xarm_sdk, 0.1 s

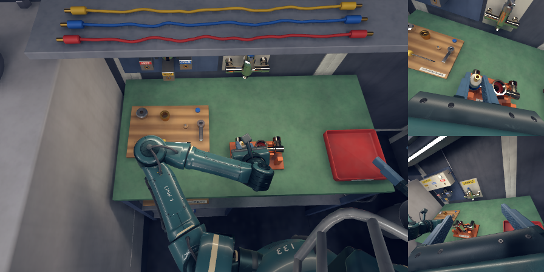R 393 -202 386, 79 54 -29, 53 -84 -12, 110. L 437 165 178, 70 22 -68, 30 -96 0, 25. Base. Camera 88 240 994, 40 7 -91, 19 -98 1
right.set_servo_cartesian([392.7, -201.6, 385.5, -157.7, -71.5, 11.2])
right.set_gripper_position(850)
left.set_servo_cartesian([437.3, 165.4, 177.5, 179.9, -46.9, 17.3])
left.set_gripper_position(191)
base.move(0.0, 0.0, 0.0)

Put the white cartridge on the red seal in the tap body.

right.set_servo_cartesian([392.5, -201.7, 385.8, -157.7, -71.6, 11.2])
left.set_servo_cartesian([425.4, 112.9, 179.6, 180.0, -46.9, 13.7])
left.set_gripper_position(0)
